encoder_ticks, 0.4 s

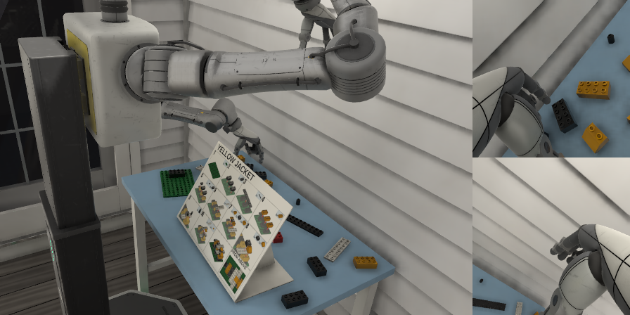R joints 79 72 -34 116 -99 101 -122, 517 -222 1327, 0 0 -100, 100 0 0, 104, tips 9 -10 133, 25 112 135, 7 113 135, -11 113 131. L joints 23 37 -51 106 21 -58 38, 589 150 821, -1 -2 -100, -91 41 0, 58, tips 10 0 134, 17 -102 135, 7 -47 80, -11 -44 71. Torso joints 822. Base. Camera -239 -1029 1572, 49 74 -46, 85 -52 6
2946,2871,1659,3373,919,3202,658,104,9,-10,133,25,112,135,7,113,135,-11,113,131,2314,2474,1472,3250,2284,1386,2484,58,10,0,134,17,-102,135,7,-47,80,-11,-44,71,822,0,0,2048

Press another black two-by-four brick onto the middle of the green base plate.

2946,2872,1660,3375,921,3202,659,104,9,-10,133,25,112,135,7,113,135,-11,113,131,2368,2425,1459,3156,2293,1404,2459,58,10,0,134,17,-101,135,7,-47,80,-11,-44,71,822,0,0,2048
